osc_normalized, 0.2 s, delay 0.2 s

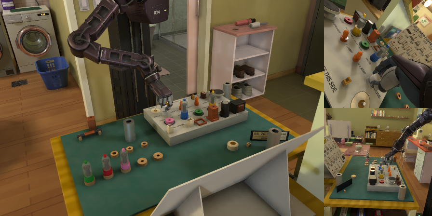R 352 -263 89, 1 0 -100, 100 -5 1, 16, tips 13 23 105, 20 51 106, 5 52 105, -9 35 50, -18 34 45. Base. Camera 999 -1020 640, -58 66 -49, 76 64 -4

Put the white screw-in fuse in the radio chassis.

[-0.005, -0.004, -0.005, 0.002, 0.000, -0.069, 0.97, 0.000, 0.000, 0.000, 0.000, 0.000, 0.000, 0.000, 0.000, 0.000, 0.001, 0.004, -0.011, 0.002, -0.002, -0.006, 0.000, 0.000, 0.000]
